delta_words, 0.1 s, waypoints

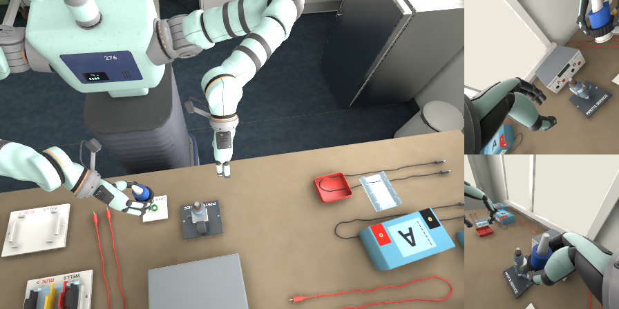R -200 623 208, 51 78 36, 58 -1 -81, 36, tips 13 15 104, 17 62 105, 3 64 105. L -11 612 289, 0 100 1, -12 -1 99, 35, tips 13 -16 104, 18 -64 105, 4 -63 105. Base. Camera 875, 2 89 46, 100 -3 0

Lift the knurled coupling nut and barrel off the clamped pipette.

R left 79 down 3 away 2 tipleft 1 close 14t501520495i499488497m500493498 L left 45 down 19 near 52 tipnear 1 open 1t500501500i500500499m500501500 B500500500
